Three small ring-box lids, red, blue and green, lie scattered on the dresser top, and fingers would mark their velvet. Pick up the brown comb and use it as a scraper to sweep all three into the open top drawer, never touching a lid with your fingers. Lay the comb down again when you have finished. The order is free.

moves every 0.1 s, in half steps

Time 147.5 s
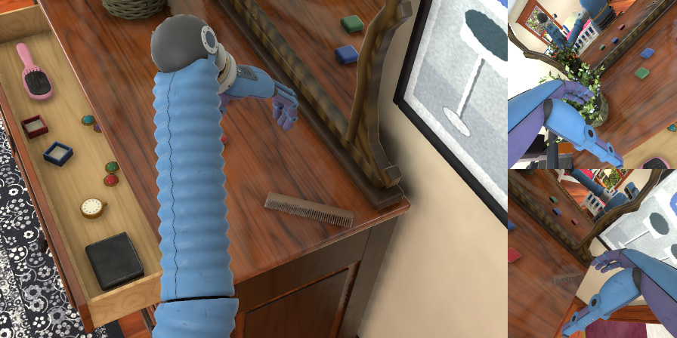C551 R504700436500600500589500545116t515473639i523611642m506611642r489611637e485701313 L406706565500600500411500455116t515527639i523389642m506389642r489388637e306745552

R499496496 L499496496
R504504499502500499500t500503501i500496500m500496500r500496500
R514514501503498497500t500506502i500493500m500493500r500493500
R526532506502496496500t500509502i500490500m500490500r500490500
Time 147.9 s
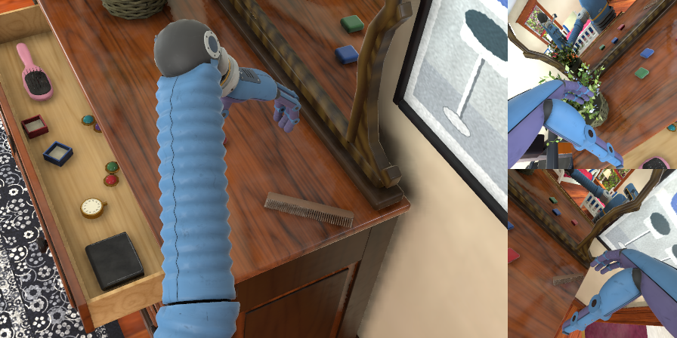C551 R506702437501600501589499546113t515477640i523605642m506606642r489606637e485702313 L406706565500600500411500454116t515527639i523389642m506389642r489388637e306745552

R540546510505496493500t500510501i500490500m500489500r500490500
R553560515506496492500t500509503i500489500m500489500r500489500
R560570517506494489500t500509501i500489500m500489500r500489500
R564576519508492488500t500511501i500489500m500490500r500489500
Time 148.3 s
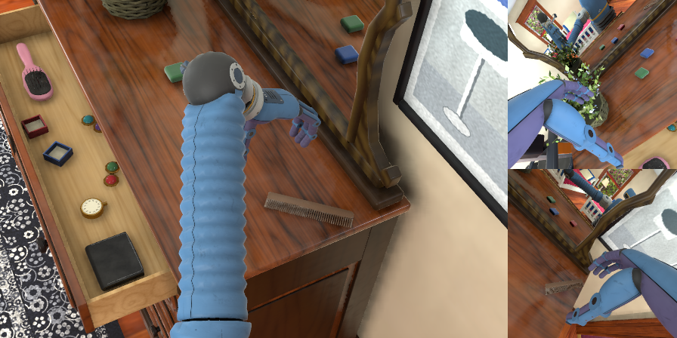C551 R518716441508600504586491550086t515490643i523591642m506591642r490592637e487710311 L406706565500600500411500454116t515527639i523389642m506389642r489388637e306745552

R565578520508492488500t500512500i500490500m500489500r500489500
R565578520508494488500t500505499i500490500m500489500r500489500
R565576520508494488500t500504500i500489500m500489500r500489500
R565578517508494488500t500504498i500489500m500489500r500490500
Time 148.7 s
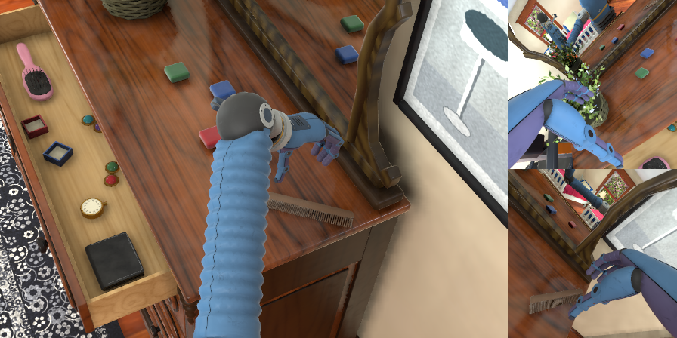C551 R533733446515598510583482553066t515496643i523577642m506578642r490578637e488720310 L406706565500600500411500454116t515527639i523389642m506389642r489388637e306745552

R564576519509494489500t500507499i500489500m500489500r500490500
R553574515508494491500t500506500i500495500m500495500r500495500
R536572508506496492500t500507501i500496500m500496500r500495500
R518560503t500509501
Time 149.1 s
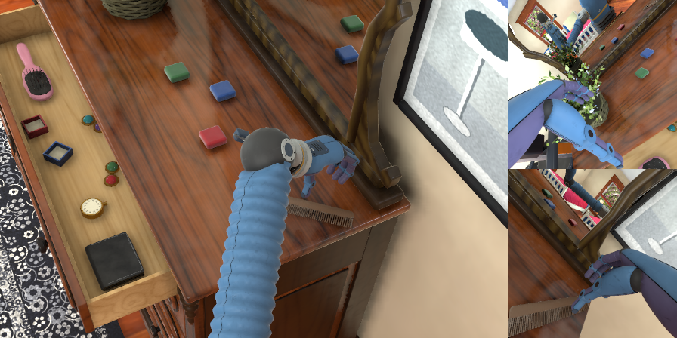C551 R543749449521597514579475555049t515505644i523569642m506569642r490570637e488730310 L407706565500600500411500454116t515527639i523389642m506389642r489388637e306745552

R506544500t500510501r500498500
R499524498t500505500
R499508498t500505500
Rt500504500i500497499m500498499
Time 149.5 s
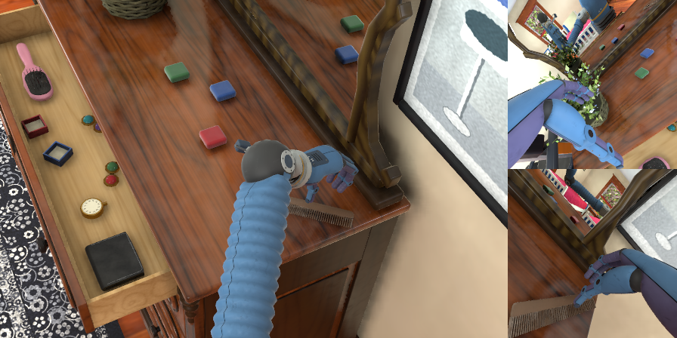C551 R544754450521597515579474555039t515514644i523568642m506568642r490569637e488734309 L406706565500600500411500454116t515527639i523389642m506389642r489388637e306745552

Rt499501500i500499500m500499500
Rm500501500
Rm500501501
Ri500501500
R498494494
R498492494
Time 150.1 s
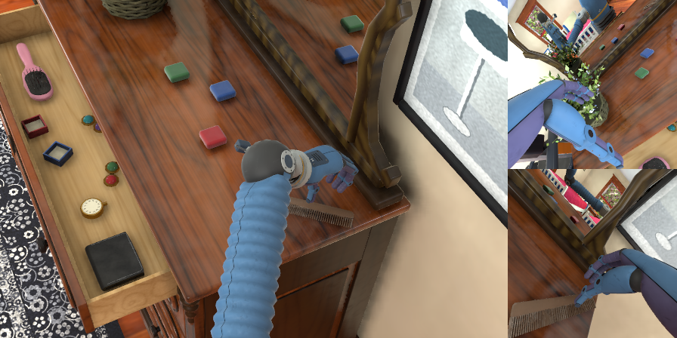C551 R544754450521597515579474555038t515515644i523568642m506568643r490569637e488734309 L406706565500600500411500454116t515527639i523389642m506389642r489388637e306745552

hold
hold
hold
R499506498
R497516497
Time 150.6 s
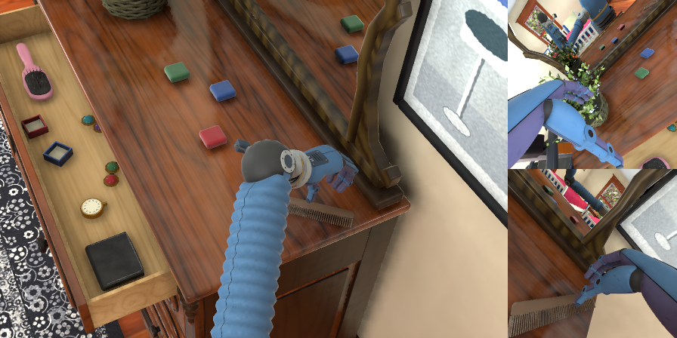C551 R544754450521597515579474555038t515515644i523568642m506568643r490569637e488734309 L406706565500600500411500454116t515527639i523389642m506389642r489388637e306745552

R497522497
R497524497
R499522498
R499518498
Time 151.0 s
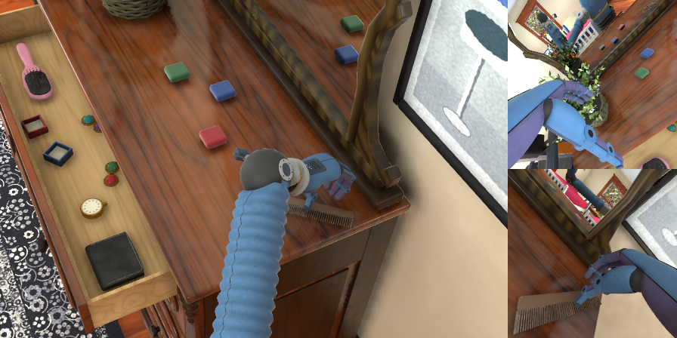C551 R543759449521597515579474555038t515515644i523568642m506568643r490569637e488736308 L406706565500600500411500454116t515527639i523389642m506389642r489388637e306745552

R497508497
R497502497
hold
hold
hold
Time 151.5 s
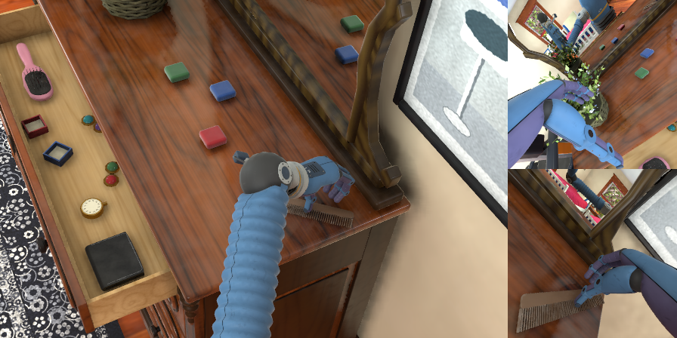C551 R543762450521597515579474555038t514515644i523568642m506568643r490569637e488737308 L406706565500600500411500454116t515527639i523389642m506389642r489388637e306745552

R492498494t501500500
R482500489
R466500482
R450498472
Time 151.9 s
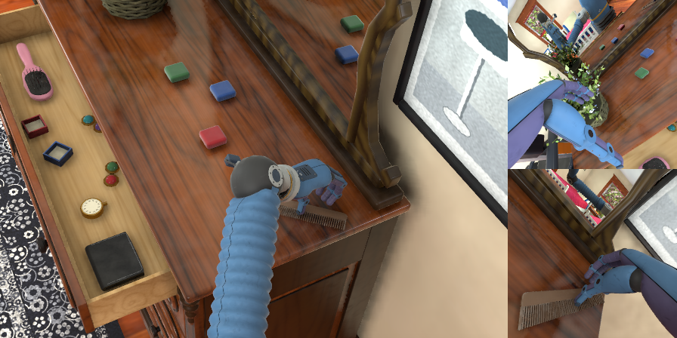C551 R538762447521597515579474555037t515516644i523568642m506568643r490569637e488737306 L406706565500600500411500454116t515527639i523389642m506389642r489388637e306745552

R433498465
R426498464e497514466
R426498464t500498500
R431500467
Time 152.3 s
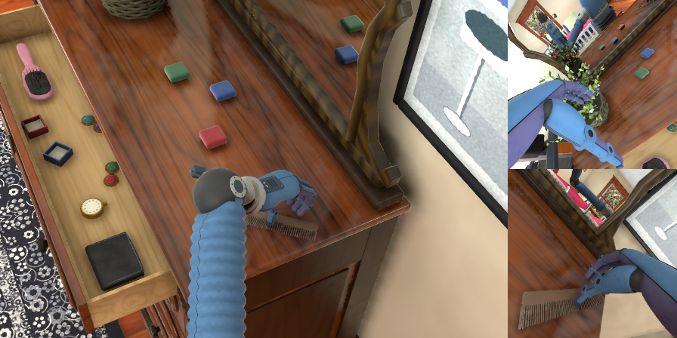C551 R523762440522596515579474555037t515516644i523568642m506568643r490569637e487739297 L406706565500600500411500454116t515527639i523389642m506389642r489388637e306745552

R448498474
R465498480
R482500489 L499496498
Rt499498499
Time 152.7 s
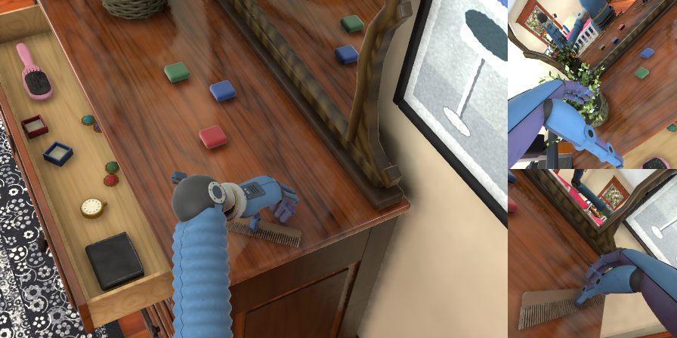C551 R516762437521597515579474555037t515516645i523568642m506568643r490569637e486739293 L406706565500600500411500454116t515527639i523389642m506389642r489388637e306745552

R499498498t499497499
hold
hold
R500486497t500496500
R504474499500498500500
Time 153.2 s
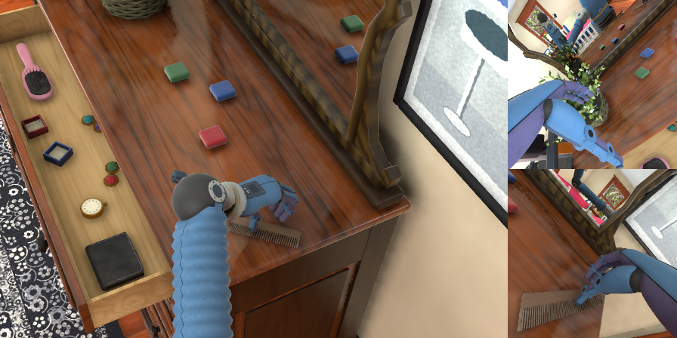C551 R516761437521597515579474555039t514514644i523568642m506568643r490569637e486739293 L406706565500600500411500454116t515527639i523389642m506389642r489388637e306745552

R515470503500496500500t500498500
R532476507498492501500t500501500
R553486512497488503500t500502500 L500496497
R567492516498486504500
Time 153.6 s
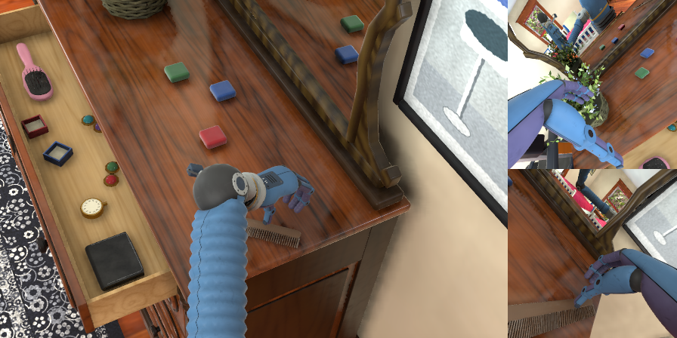C551 R525757440518597514576477561039t515514644i523568642m506568643r490569637e487736295 L406706565500600500411500454116t515527639i523389642m506389642r489388637e306745552

R568496518498484504500
R560498514498486501500
R539508508500490500500
R520520501
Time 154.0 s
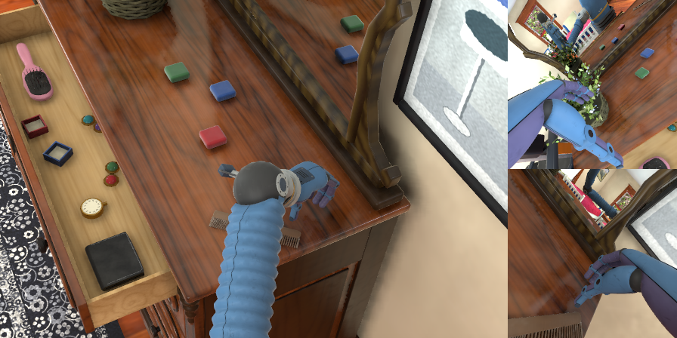C551 R535759443515598514570479568039t515514644i523568642m506568643r490569637e487736299 L406706565500600500411500454116t515527639i523389642m506389642r489388637e306745552

R507526499500498500500
R503520497
R500512497
hold
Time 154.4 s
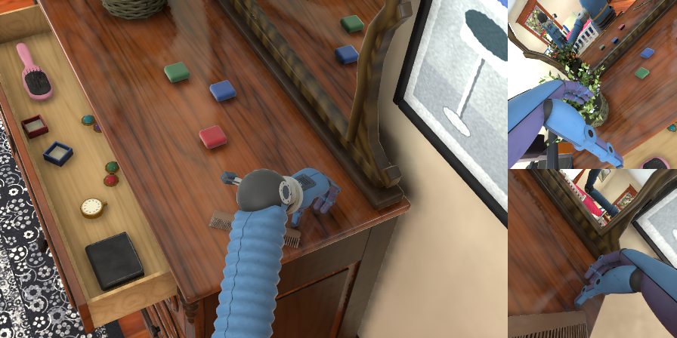C551 R536763443515598514570479568039t515514644i523568642m506568643r490569637e487738299 L406706565500600500411500454116t515527639i523389642m506389642r489388637e306745552

hold
R495498485500504500500
R492500470500506500500
R491500450500510500500
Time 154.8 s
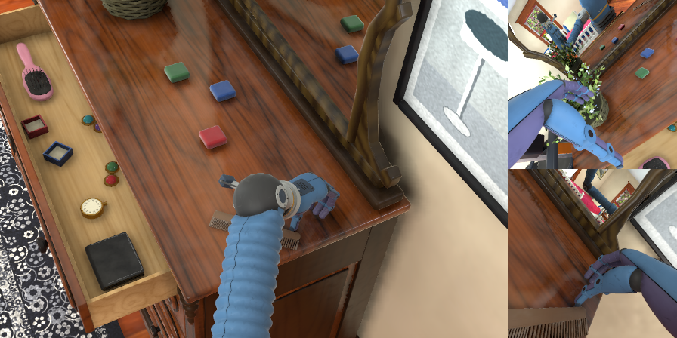C551 R535763439515598514572479566037t515516644i523568642m506568643r490569637e487738296 L406706565500600500411500454116t515527639i523389642m506389642r489388637e306745552

R486498435500514500500t500499500
R480498428500516500500
R474498430500518500500t500498500
R468498432500520500500
